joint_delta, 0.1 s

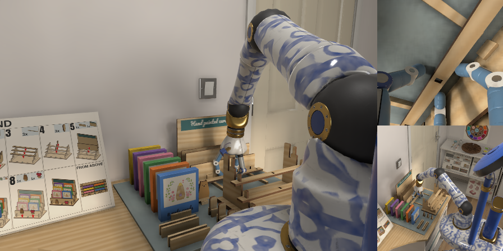R joints 24 58 -1 76 6 40 -29, 606 -234 27, 13 0 -99, 99 1 13, 49, tips 0 -32 146, 28 16 147, -29 16 147. Torso joints 586. Base. Camera -114 326 382, 86 -47 -19, -48 -88 -1

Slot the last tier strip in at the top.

R500500500500500500500492t500504500i496498500m504498500
